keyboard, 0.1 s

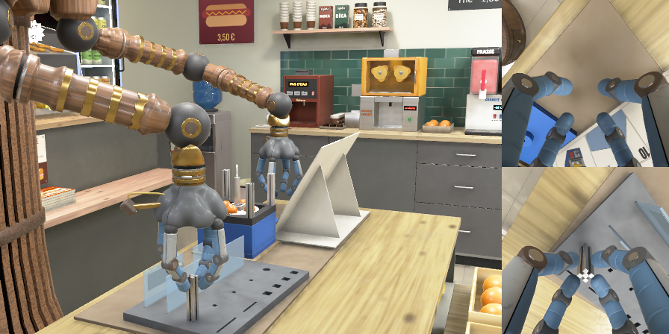R -111 384 966, 0 100 0, 49 0 87, 29, tips 0 -24 179, 24 0 179, 0 24 179, -24 0 178. L 91 406 1795, 0 100 0, 41 0 91, 54, tips 0 36 179, 37 0 179, 0 -37 179, -36 0 179. Base. Camera 493, 0 18 98, 100 1 0

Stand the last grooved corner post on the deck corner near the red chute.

R> x16 thumb 0 5 0 index -5 0 0 middle 0 -5 0 ring 5 0 0
